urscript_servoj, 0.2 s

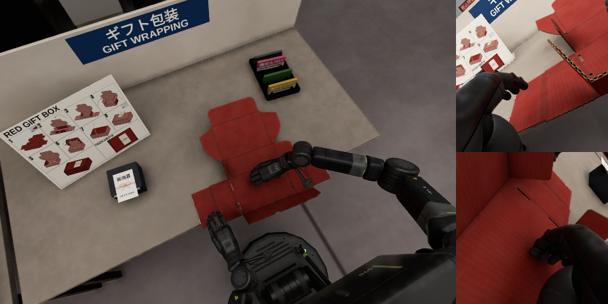R joints 42 29 -65 84 72 -52 -47, 437 -47 797, 10 0 -99, 9 100 1, 75, tips 15 0 124, 21 89 125, 4 92 125, -12 93 121, -28 94 107. L joints -20 35 -31 120 -41 -45 73, 337 193 802, 44 -2 -90, -90 -4 -44, 96, tips 15 23 117, 21 -115 119, 4 -117 118, -12 -116 116, -28 -112 97. Torso joints 368. Base. Camera 233 237 1818, 34 -18 -92, -44 -90 1
servoj([0.7358, 0.5050, -1.1346, 1.4738, 1.2531, -0.9023, -0.8206]) # right
rq_move(55) # right
set_thumb([0.015, 0.000, 0.124]) # right
set_index([0.021, 0.089, 0.125]) # right
set_middle([0.004, 0.092, 0.125]) # right
set_ring([-0.012, 0.093, 0.121]) # right
set_little([-0.028, 0.094, 0.107]) # right
servoj([-0.3485, 0.6029, -0.5484, 2.0890, -0.7193, -0.7788, 1.2686]) # left
rq_move(0) # left
set_thumb([0.015, 0.023, 0.117]) # left
set_index([0.021, -0.115, 0.119]) # left
set_middle([0.004, -0.117, 0.118]) # left
set_ring([-0.012, -0.116, 0.116]) # left
set_little([-0.028, -0.112, 0.097]) # left
set_torso([0.368])
set_base([0.000, 0.000, 0.0000])

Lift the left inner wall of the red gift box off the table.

servoj([0.7302, 0.4911, -1.1517, 1.4428, 1.2280, -0.9007, -0.8194]) # right
rq_move(58) # right
set_thumb([0.015, 0.003, 0.125]) # right
set_index([0.021, 0.091, 0.125]) # right
set_middle([0.004, 0.091, 0.125]) # right
set_little([-0.027, 0.093, 0.108]) # right
servoj([-0.5176, 0.4995, -0.4833, 2.0180, -1.1042, -0.7362, 1.5099]) # left
set_thumb([0.015, 0.025, 0.115]) # left
set_index([0.021, -0.118, 0.116]) # left
set_middle([0.004, -0.119, 0.117]) # left
set_ring([-0.012, -0.120, 0.114]) # left
set_little([-0.028, -0.115, 0.094]) # left
set_torso([0.367])
set_base([0.000, 0.000, -0.0006])
